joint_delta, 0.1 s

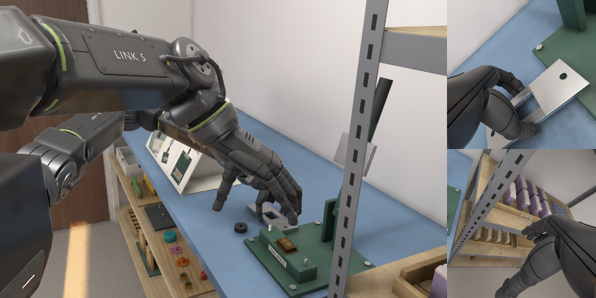R joints 147 4 -114 92 111 -68 79, 469 74 266, 0 0 -100, 100 0 0, 81, tips 13 -10 103, 18 89 104, 3 90 105, -11 90 102, -24 88 86. L joints -19 101 5 106 64 -49 66, 493 485 15, 4 -7 -100, -85 -52 1, 48, tips 13 -9 105, 20 -69 105, 6 -69 105, -8 -35 47, -18 -35 43. Torso joints 643. Base. Camera 491 -395 532, -13 92 -36, 99 14 1

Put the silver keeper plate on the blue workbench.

R500499500499500500500500 L494501502499498503503485t503466491i499517498m499517496r500500500l500500500 B500500500
